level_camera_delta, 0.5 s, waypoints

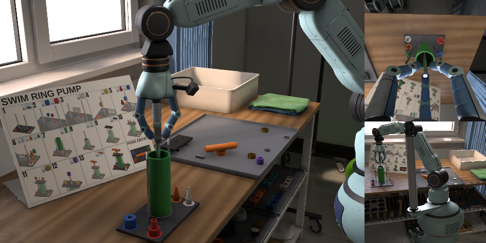R -56 344 920, 1 100 -2, -84 0 -54, 21, tips 0 -19 147, 16 9 147, -16 9 147. Base. Camera 565, 0 32 95, 100 0 0

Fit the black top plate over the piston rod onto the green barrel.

R501446538500512500571t500464500i531518500m469517500 B500500500
